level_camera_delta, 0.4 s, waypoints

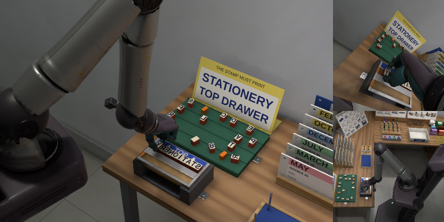R -48 1019 992, 0 100 0, 62 0 79, 8, tips 15 30 124, 16 61 125, 7 45 63, -10 43 56, -22 42 51. Base. Camera 1087, -2 67 74, 100 3 0

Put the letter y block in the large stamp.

R501505499500500500499t500499500i500501500m500500500r500500500l501499500 B500500500
